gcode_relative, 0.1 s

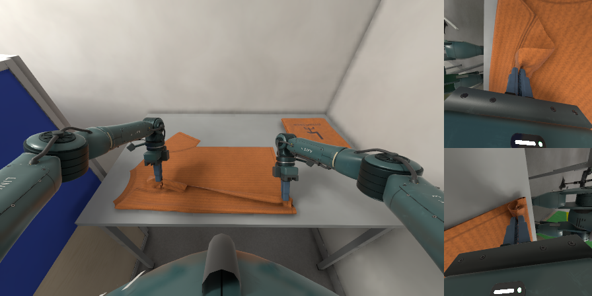R 445 -238 39, -64 0 -77, -77 0 64, 4. L 518 252 60, -44 1 -90, 90 0 -44, 3. Base. Head 0 42. Camera 113 0 587, 74 0 -67, 0 -100 0

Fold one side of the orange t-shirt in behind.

T1 G91 G1 X-1.8 Y-0.1 Z-0.8 A0.0 B0.0 C0.0 S0.7
T2 G91 G1 X-2.3 Y-0.5 Z-2.5 A-0.1 B0.9 C-0.1 S0.2
